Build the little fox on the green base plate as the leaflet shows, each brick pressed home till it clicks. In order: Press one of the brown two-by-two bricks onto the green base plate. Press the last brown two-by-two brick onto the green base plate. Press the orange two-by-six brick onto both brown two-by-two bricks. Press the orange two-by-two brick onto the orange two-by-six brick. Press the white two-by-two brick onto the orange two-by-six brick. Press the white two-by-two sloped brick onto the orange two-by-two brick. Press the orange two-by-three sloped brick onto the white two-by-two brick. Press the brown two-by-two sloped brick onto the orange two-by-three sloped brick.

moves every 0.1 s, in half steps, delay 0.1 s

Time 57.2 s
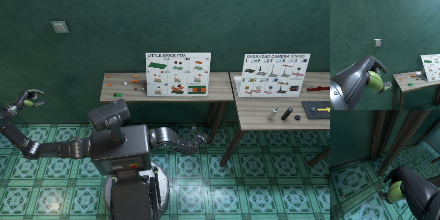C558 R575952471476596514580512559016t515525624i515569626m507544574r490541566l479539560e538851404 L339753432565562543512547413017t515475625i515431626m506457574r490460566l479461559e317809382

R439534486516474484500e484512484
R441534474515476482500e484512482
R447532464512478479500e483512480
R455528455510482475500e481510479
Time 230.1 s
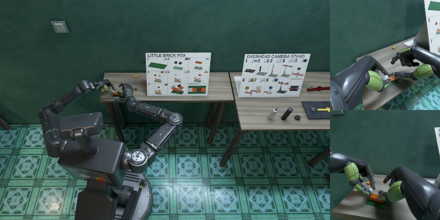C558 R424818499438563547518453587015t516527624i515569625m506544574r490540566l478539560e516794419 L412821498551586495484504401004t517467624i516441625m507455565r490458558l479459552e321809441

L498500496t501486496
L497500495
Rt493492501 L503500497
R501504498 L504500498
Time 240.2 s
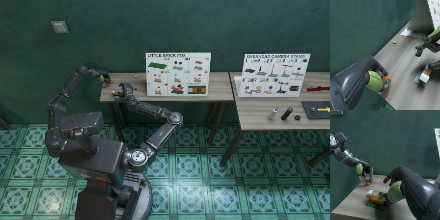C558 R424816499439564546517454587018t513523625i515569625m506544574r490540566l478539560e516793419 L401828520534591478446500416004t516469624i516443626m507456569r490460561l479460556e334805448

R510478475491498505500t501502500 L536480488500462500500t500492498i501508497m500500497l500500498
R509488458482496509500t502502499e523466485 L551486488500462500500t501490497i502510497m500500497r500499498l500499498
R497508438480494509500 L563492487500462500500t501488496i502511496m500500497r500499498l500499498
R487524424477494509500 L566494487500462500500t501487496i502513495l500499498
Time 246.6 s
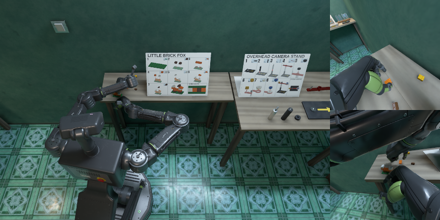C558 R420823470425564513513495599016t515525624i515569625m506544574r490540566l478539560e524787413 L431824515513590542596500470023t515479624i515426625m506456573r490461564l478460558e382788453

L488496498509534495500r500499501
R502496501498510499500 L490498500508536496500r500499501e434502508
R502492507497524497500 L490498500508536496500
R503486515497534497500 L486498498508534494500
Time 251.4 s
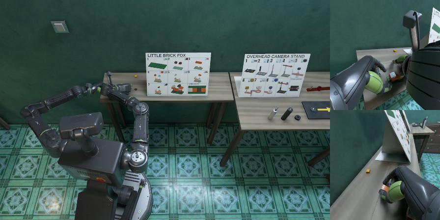C558 R434829515499574567600500501011t516529624i515566625m506544573r490540565l479539559e467791435 L406825498576564491486503401023t515479625i515427625m506456574r490460566l479461559e305793433

Rt499504500i500496500
Rt499506500i500495500
Rt499506500i500494500
Rt498505500i500495500
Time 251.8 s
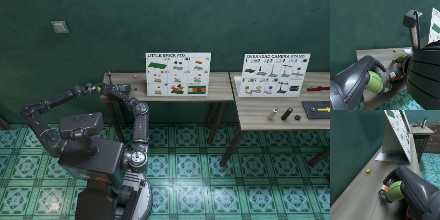C558 R434829515499574567600500501011t517529625i515565625m506543574r490540566l479539559e467791435 L406825498576564491486503401023t515479625i515427625m506456574r490460566l479461559e305793432

Rt498505500i500494500 L504498498
Rt498506500i500494500
Rt498502499i500498499
Rt499508497i501493497m500500499r500500499
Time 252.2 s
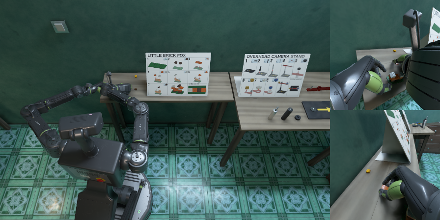C558 R434829515499574567600500501005t517533625i515561626m506543574r490540566l479539559e467791435 L407825498576564491486503401023t515479625i515427625m506456574r490460566l479461559e305793433

Rt500513495i502488495m500500497r500500497l500500498
Rt500516494i502486495l501500497
R504498498500492500500m500500497r500500497 L500494497
R504494498500476500500m500500497r500500497l501501497 L500488497502498501500
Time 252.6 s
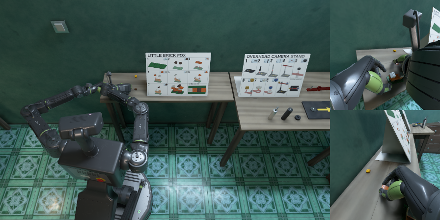C558 R434829515499574567600500501003t517534624i516559625m506544572r490540564l479539558e467791435 L407825498576564491486503401023t515479625i515427625m506456574r490460566l479461559e305793433

R506490499500466500500m500500497r500500497 L503490497
R507490498501464498500t500510497i502490497m500500497r500500497l500500498e562488494 L508500496500498500500
R504492498501464498500t500506499i501494499m500500497r500501497l500500498e559486492 L509504495
R503494500500462500500i501494498m500500497l500501498 L505502497
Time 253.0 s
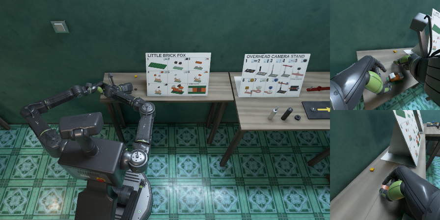C558 R434828515486574565598499522003t516534624i516560625m507544568r490540560l479540554e478790435 L407824498576564493488503401023t515479625i515427625m506456574r490460566l479461559e305793433

R506494499500462500500m500500497
R506492499500462500500t501507498r500501499
R504490498500462500500
R504488498500464500500
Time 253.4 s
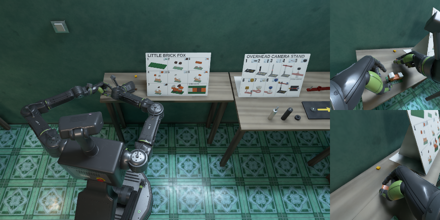C558 R434827515469574559588499548004t515533625i516560625m507544565r490541558l479540553e491788432 L408825498576564493488503401023t515479625i515427625m506456574r490460566l479461559e305793433

R503482497500464500500e544488485
R502472494500464500500e547478481
R497464482502464501500
R490462465502462501500
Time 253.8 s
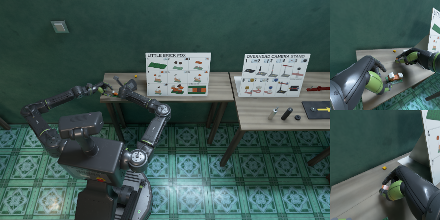C558 R434823514454574549572498570004t515534624i516560625m507544565r490542558l479541553e500786429 L407824498576564493488503401023t515479625i515427625m506456574r490460566l479461559e305793433

R484462453500462500500
R482466449500464500500t502507498m500500501
R483472452502464501500e538482477
R485476456502464501500
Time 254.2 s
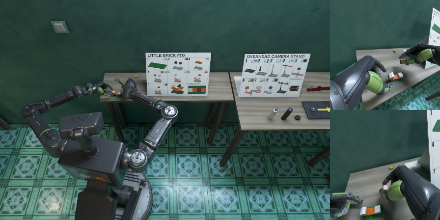C558 R430816505443574535550498587004t516534624i516560625m507544565r490542558l479541553e509782424 L407824498576564493488503401023t515479625i515427625m506456574r490460566l479461559e305793433

R488484464500462500500i501493498
R493496474500462500500
R497502485500462500500
R499506494500464500500
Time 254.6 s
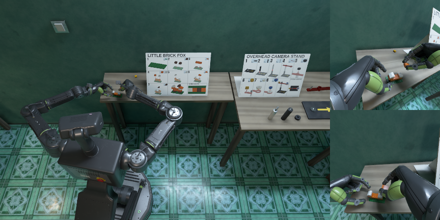C558 R427813497435574518524497597004t516534624i516560625m507544565r490542558l479541552e515780420 L407825498576564493488503401023t515479625i515427625m506456574r490460566l479461559e305793433

R501504498502474501500
R503500500503488500500
R501498498501496498500
hold
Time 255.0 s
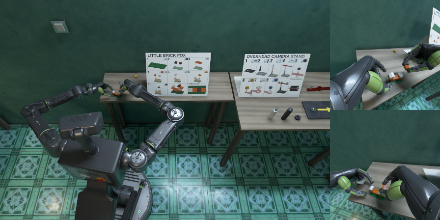C558 R427814496433574507506496600004t516534624i516560625m507544565r490542558l479541553e517780419 L407825498576564493488503401023t515479625i515427625m506456574r490460566l479461559e305793433

hold
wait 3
R504498498
hold
hold
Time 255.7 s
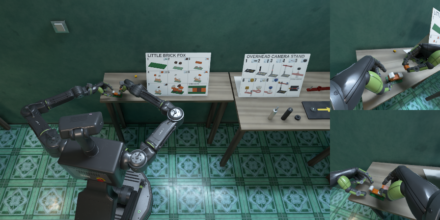C558 R427814496433574506505496600004t516534624i516560625m507544565r490542558l479541553e517780419 L407825498576564493488503401023t515479625i515427625m506456574r490460566l479461559e305793433

hold
L518504497
L534512494
L535516495
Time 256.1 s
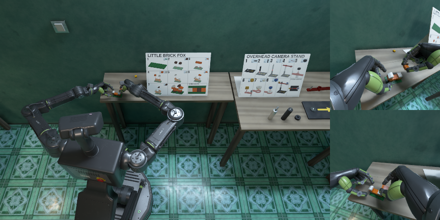C558 R427814496433574506505496600004t516534624i516560625m507544565r490542558l479541552e517780419 L410825498576564493488503401023t515479625i515427625m506456574r490460566l479461559e306793433

L527514496503502500500
R500496497 L514508496
L505502497500500500500
hold
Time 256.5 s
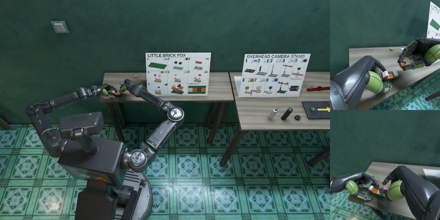C558 R427814496433574506505496600004t516534624i516560625m507544565r490542558l479541553e517780419 L414828497576564492487504401023t515479625i515427625m506456574r490460566l479461559e309796436

hold
Lt500495500i500504500
hold
Rt502507498 Lt500495500i500504500
Lt500495500i500504500
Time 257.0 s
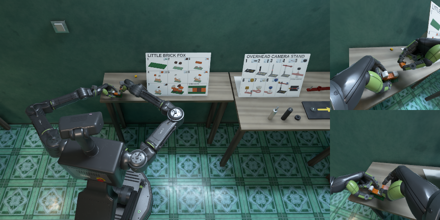C558 R427814496433574506505496600004t517534624i516560625m507544565r490542558l479541552e517780419 L414828497576564492487504401017t515475625i515430625m506456574r490460566l479461559e310796436

Lt500496500i500504500
Lt500495500i500504500
Lt500496500i500504500
Lt500496500i500504500
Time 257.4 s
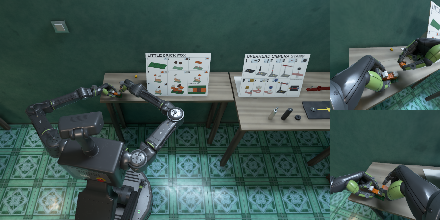C558 R427814496433574506505496600003t518534624i516560625m507544565r490542558l479541552e517780419 L414828497576564492487504401010t515470625i515434625m506456574r490460566l479461559e310796436

Lt500495500i500505500
Li500505500
Li500503500
Lt500495498i501505498
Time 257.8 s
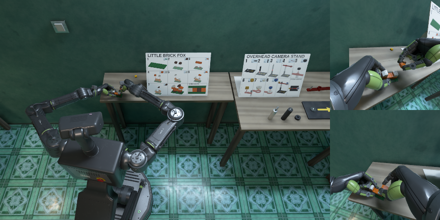C558 R427814496433574506505496600003t518534624i516560625m507544565r490542558l479541553e517780419 L414828497576564492487504401004t515466625i515438626m506456574r490460566l479461559e310796436

Lt501490496i502510496m500500497r500500497l500500498
Lt501485495i502514495l501500497
Lt501486495i502513496m500500497r500500497
Lm500500497r500500497l501499497
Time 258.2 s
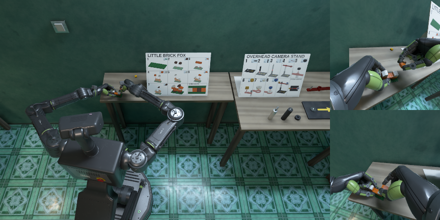C558 R427814496433574506505496600003t518534624i516560625m507544565r490542558l479541552e517780419 L414828497576564492487504401002t515465624i516439625m506456571r490460563l479461557e310796436

Lm500500497r500500497
Lm500500497r500500497l500500498
Lm500500497r500500497l500500498
R500500497
R485508493500504500500 Lm500500497r500499498l500499498
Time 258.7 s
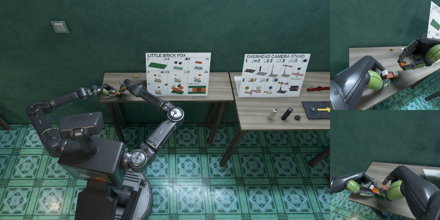C558 R427814496433574506505496600003t518534624i516560625m507544565r490542558l479541552e517780419 L414828497576564492487504401002t515465624i516439625m506456567r490460559l479460554e310796436

R472516490500508500500t500506498
R476522491500510500500 Lm500500497r499499498l500499498
R489524494500508500500
R498516496500506500500
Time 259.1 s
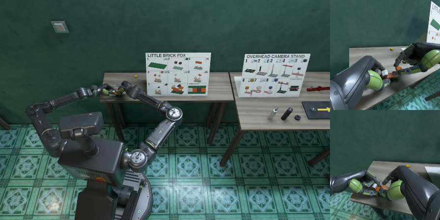C558 R423817495434574509510496599004t518534624i516560625m507544565r490542558l479541553e515782421 L414828497576564492487504401002t515465624i516439625m506456565r490459557l479459552e310796436

R500506497 Lm500499499r500498499l500499499
R501500498
R501500498
hold
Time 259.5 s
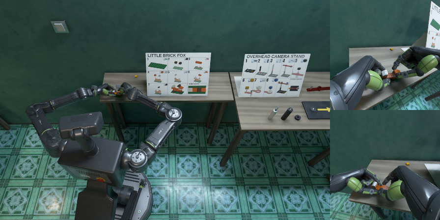C558 R422820495434574511513497599004t518534624i516560625m507544565r490542558l479541552e514784421 L414828497576564492487504401003t515465624i516439625m506455563r490458556l478458551e310796436

R501500498
R501502498
hold
Rt499507498
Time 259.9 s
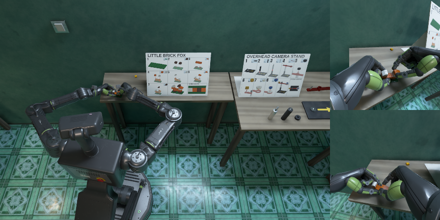C558 R422820495434574511513496599004t518534624i516560625m507544565r490542558l479541552e514784421 L414828497576564492487504401003t515464624i516439625m506455563r490457556l478458550e310796436

Rt499509498i501491498m500501499r499501499l500501500 Lt502488496
Rt499510497i501490497m500501498l500501499
Rt500512497i502488497
Rt500513496i502487496r500501499
Rt500514495i502486495m500500499l500500499
hold
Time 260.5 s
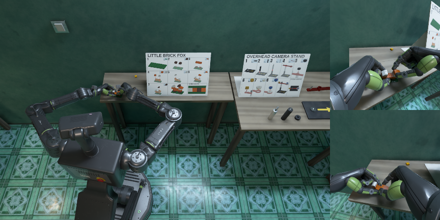C558 R422820495434574511513496599003t517534624i516560626m507545563r490543557l478542552e514784421 L414828497576564492487504401003t515465624i516439625m506455563r490457556l478458550e310796436

R504502495r500500499
hold
R500500497
R494500501
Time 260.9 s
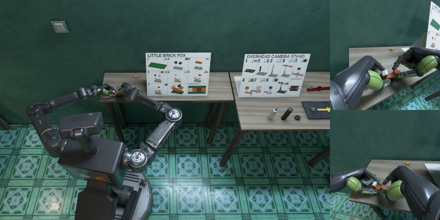C558 R423820495434574511513496599003t517534624i516560625m507545563r490543556l478542551e514785421 L414828497576564492487504401003t516465624i516439625m506455563r490457556l478458550e310796436

R498500499
R505502497
R503500497
R497500500
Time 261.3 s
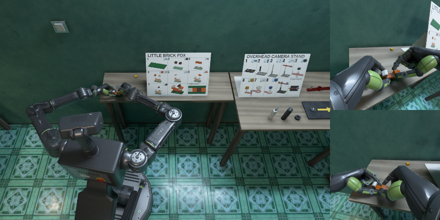C558 R423820495434574511513496599003t517534624i516560625m507545563r490543556l478542551e514785421 L414828497576564492487504401003t516465624i516439625m506455563r490457556l478458550e310796436

R500500500
R507500498
R503500500
R497502500
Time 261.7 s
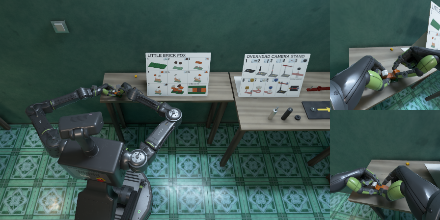C558 R423820495434574511513496599003t517534624i516559625m507545563r490543556l478542551e514785421 L414828497576564492487504401003t516465624i516439625m506455563r490457556l478458550e310796436

R498502499
R505500497
R503500497
R497500500
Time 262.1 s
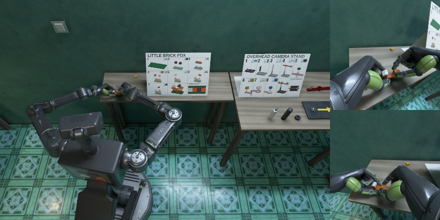C558 R423820495434574511513496599003t518534624i516560625m507545563r490543556l478542551e514785421 L414828497576564492487504401003t516465624i516439625m506455563r490457556l478458550e310796436

R494500501
hold
hold
hold
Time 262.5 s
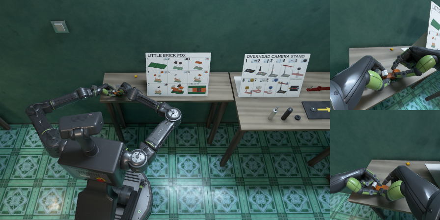C558 R422821495434574511513497599003t517534624i516560625m507545563r490543556l478542551e514785422 L414828497576564493487504401003t515465624i516439625m506455563r490457556l478458550e309796436

Rt499507498i501493498
R501498498501500498500t500499500i500499500
R498496499499500486500t500498500i500502500
R497492497496500471500t500496500i499504500
R496486499497500463500i500503500
R496482499497502463500
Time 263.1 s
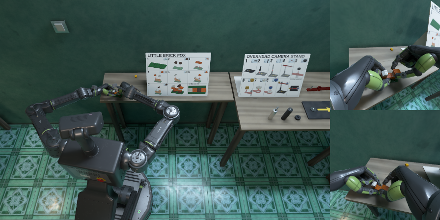C558 R422820495445583510512497599008t517531624i515563625m507545563r490543556l478542551e511781423 L414828497576564492487504401003t516465624i516439625m506455563r490457556l478458550e310796436

R497478500495502462500t499499500i500501500m500499505r500498504l500499504
R502476501495502465500m500499504r500499504l500499503e453446516
R503484500498500477500t498499500m500499507r500498507l501498506
R501492498499500492500i500501500l500500503 L500498497
